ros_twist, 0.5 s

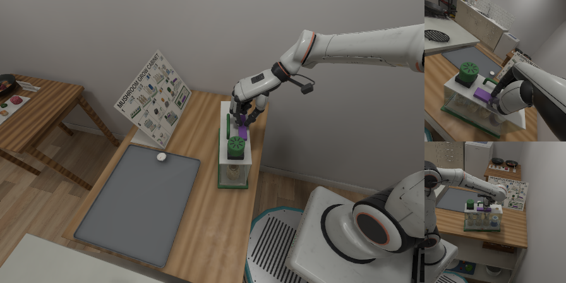R 510 -120 253, 0 17 -98, 84 53 10, 0, tips 22 54 176, 23 79 178, 9 62 105, -14 57 94, -30 56 85. Base. Camera 341 312 791, 34 -46 -82, -83 -55 -4

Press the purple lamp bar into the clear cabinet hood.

twist: {linear: {x: 0.027, y: 0.018, z: 0.114}, angular: {x: 0.04, y: 0.03, z: -0.21}}
gripper: {position: 0.038}
thumb: {thumb_x: 0.001, thumb_y: -0.057, thumb_z: -0.002}
index: {index_x: -0.004, index_y: 0.058, index_z: -0.001}
middle: {middle_x: 0.000, middle_y: 0.000, middle_z: 0.000}
ring: {ring_x: 0.000, ring_y: 0.000, ring_z: 0.000}
little: {little_x: 0.000, little_y: 0.000, little_z: 0.000}
cmd_vel: {linear: {x: 0.000, y: 0.000}, angular: {z: 0.000}}
